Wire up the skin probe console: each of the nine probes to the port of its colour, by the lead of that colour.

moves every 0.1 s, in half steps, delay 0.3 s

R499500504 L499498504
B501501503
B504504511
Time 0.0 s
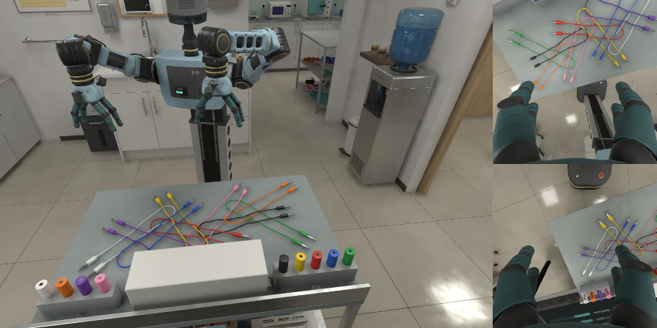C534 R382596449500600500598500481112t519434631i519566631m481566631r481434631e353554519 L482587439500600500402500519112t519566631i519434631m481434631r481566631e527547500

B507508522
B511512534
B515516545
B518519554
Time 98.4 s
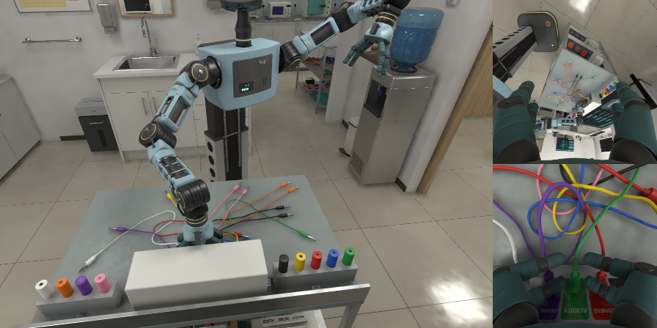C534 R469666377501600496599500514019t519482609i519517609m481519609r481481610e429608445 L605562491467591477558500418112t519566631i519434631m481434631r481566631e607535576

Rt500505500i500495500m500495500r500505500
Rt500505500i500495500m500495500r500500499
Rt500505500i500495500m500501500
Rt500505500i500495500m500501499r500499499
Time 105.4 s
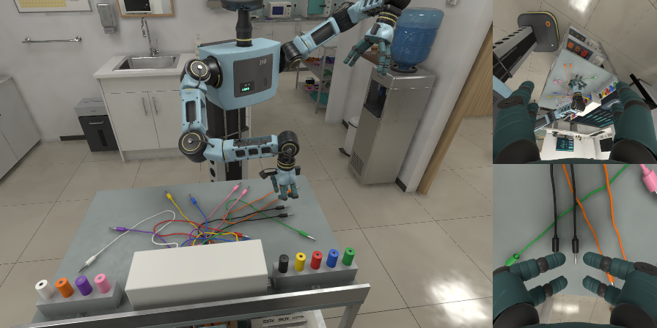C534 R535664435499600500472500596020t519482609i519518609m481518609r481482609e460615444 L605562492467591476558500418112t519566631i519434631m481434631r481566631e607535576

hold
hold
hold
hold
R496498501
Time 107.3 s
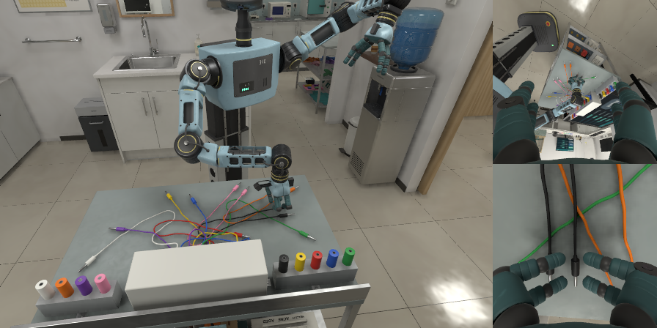C534 R530676433500600500473500596020t519482609i519518609m481518609r481482609e454617446 L605562491467591476558500418112t519566631i519434631m481434631r481566631e607535576

R498506502
hold
Ri500501500
R498504500
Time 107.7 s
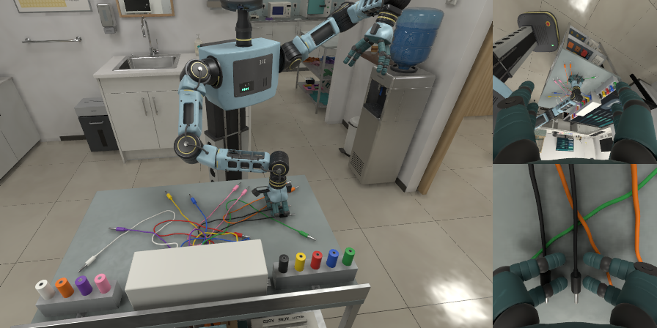C534 R529680433500600499473501596020t519482609i519517609m481518609r481483608e454618446 L605562492467591476558500418112t519566631i519434631m481434631r481566631e607535576

hold
Rt500505500i500496500m500496500r500504501
hold
Rm500496500r500504501
Rt500504501i500496501m500496501r500504502
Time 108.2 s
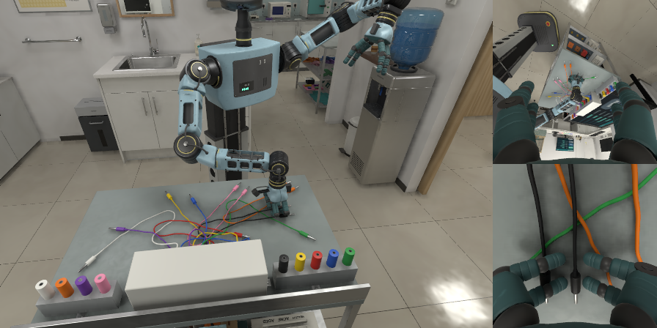C534 R529681433500600499473501596020t519482609i519518609m481518609r481483608e454618446 L605562492467591476558500418112t519566631i519434631m481434631r481566631e607535576

Rt500504501i500496501m500501501r500499501
Rt500504501i500496501
Rt500505500i500495500r500498500
Rt500505500i500495500
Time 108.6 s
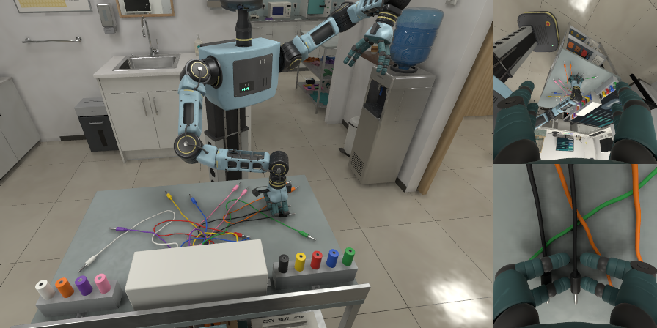C534 R529681433500600499473501596010t519487609i519513608m481514608r481487608e454618446 L605562492467591476558500418112t519566631i519434631m481434631r481566631e607535576

Rt500505500i500495500
Rt500501500i500499500m500499500
Rt500507494i500489492m500488493r500511493
Rt500513487i500480480m500479482r500520482
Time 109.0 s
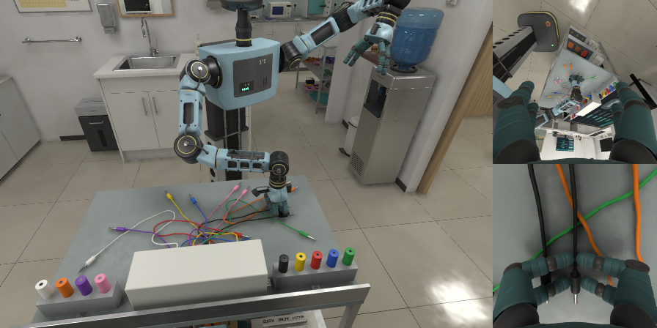C534 R529680433500600499473501596001t519492609i519509609m481515609r481486609e454618446 L605562492467591476558500418112t519566631i519434631m481434631r481566631e607535576

Rt500517482i500476472m500476474r500524474
Ri500477474m500478476r500523476
Rt500514486i500480477m500478477r500522477
Rt500514488i500480479m500478478r500522478
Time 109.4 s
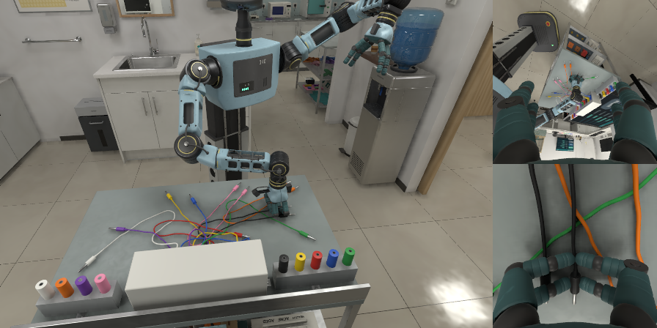C534 R529681433500600499473501596000t519493608i519508608m481512608r481488607e454618446 L605562492467591476558500418112t519566631i519434631m481434631r481566631e607535576

R490500499
R479496497
R464482491t500514487i500480478
R452460488
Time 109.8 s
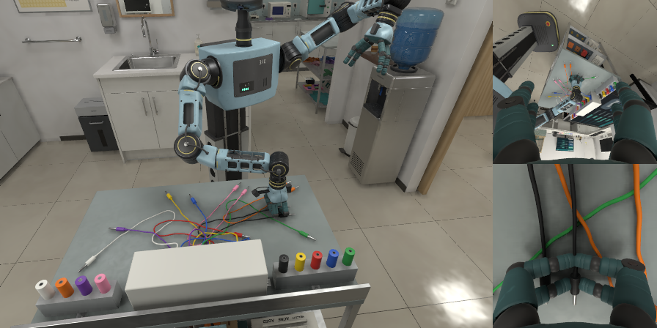C534 R529681433500600500473500596000t519495606i519505606m481511607r481489607e454618446 L605562492467591476558500418112t519566631i519434631m481434631r481566631e607535576

R452440486
R462434491
R477444495
R490466499
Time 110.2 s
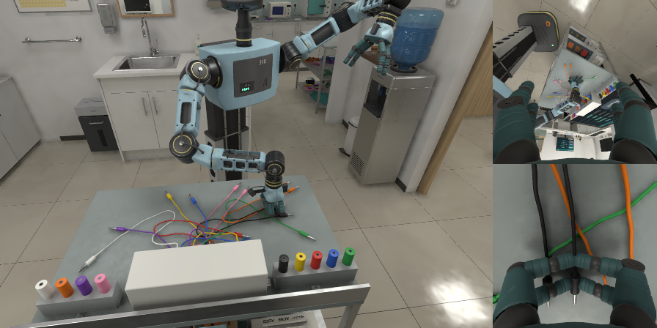C534 R525678432500600499473500596000t519495606i519505606m481511607r481489607e449617445 L605562491467591476558500418112t519566631i519434631m481434631r481566631e607535576

hold
R498496500
hold
hold
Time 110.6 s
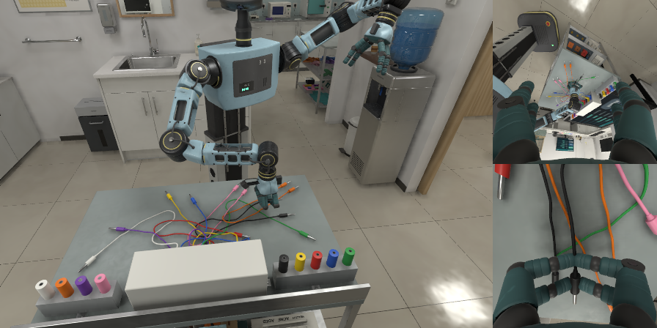C534 R520669431500600499473501596000t519495606i519505606m481511607r481489607e444613443 L605562492467591476558500418112t519566631i519434631m481434631r481566631e607535576

R498480500500504500500
R498462498500512500500
R492450489500534498500
R485454478498556498500
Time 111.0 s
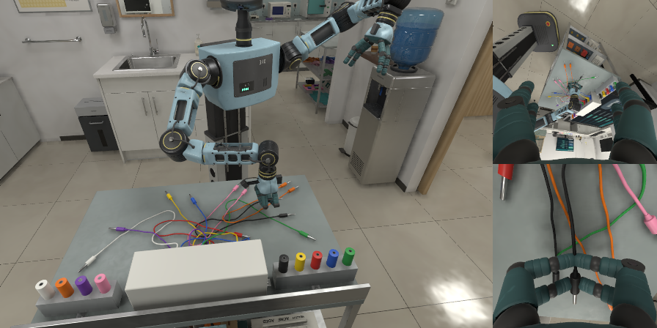C534 R520669431500600499473500596000t519495606i519505606m481511607r481489607e444613443 L605562491467591477558500418112t519566631i519434631m481434631r481566631e607535576

R475462465498574498500
R463470455498582500500
R450478448498586498500
R439484442498588498500
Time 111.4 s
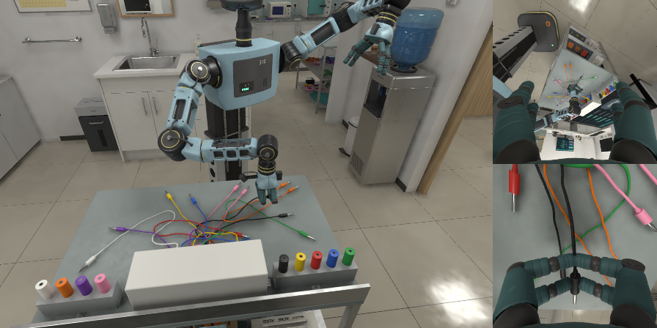C534 R519661428501600499495501600000t519495606i519505606m481511607r481489607e443611442 L605562491467591476558500418112t519566631i519434631m481434631r481566631e607535576

R431490439498588498500
R425494436498588498500
R418500433497586496500
R416506431497586496500
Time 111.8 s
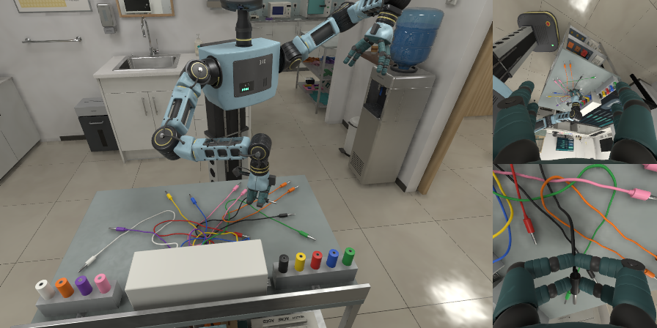C534 R512658420501600498538502593000t519495606i519505606m481511607r481489607e438610443 L605562491467591476558500418112t519566631i519434631m481434631r481566631e607535576

R413514427497586496500
R417524423497584496500
R433534422498576498500
R454544430498562498500
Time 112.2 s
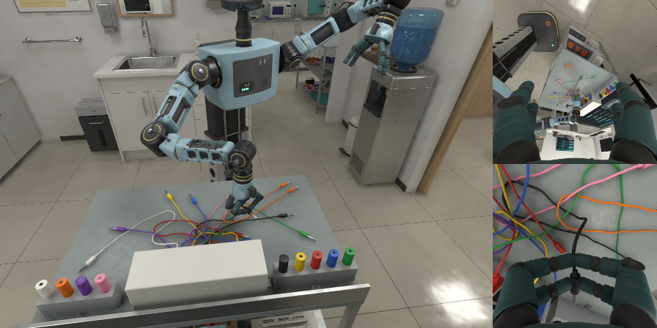C534 R499657409501600497579501562000t519495606i519505606m481511607r481489607e429608445 L605562491467591476558500418112t519566631i519434631m481434631r481566631e607535576

R478542442498540500500
R492536459
R501520478
hold
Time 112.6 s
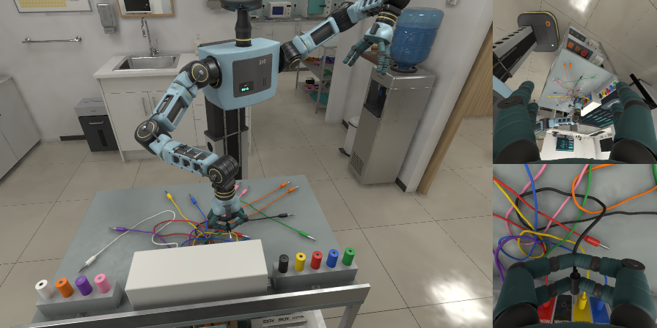C534 R486664394501600496599500517000t519495606i519505606m481511607r481489607e427608446 L605562491467591476558500418112t519566631i519434631m481434631r481566631e607535576

hold
hold
R498500502498500498500
hold
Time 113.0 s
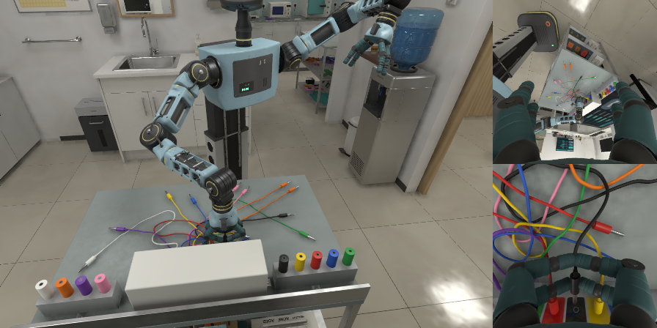C534 R486668390501600495599500512000t519495606i519505606m481511607r481489607e430609445 L605562491467591477558500418112t519566631i519434631m481434631r481566631e607535576

hold
hold
R499498496500494500500
R500498488502492500500
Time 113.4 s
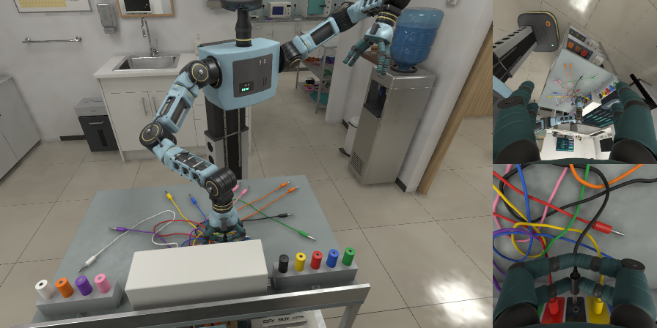C534 R486668390501600494599500512000t519495606i519505606m481511607r481489607e429609445 L605562491467591477558500418112t519566631i519434631m481434631r481566631e607535576

R502498484502492500500
R503498481
R502498484
R502498484
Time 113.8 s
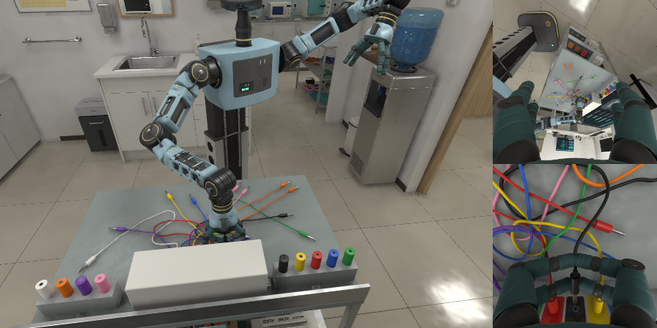C534 R486668389501600494599499514000t519495607i519505606m481511607r481489607e430609445 L605562491467591477558500418112t519566631i519434631m481434631r481566631e607535576

R500498486
R500498486
R501498490498500500500
Rr500522477
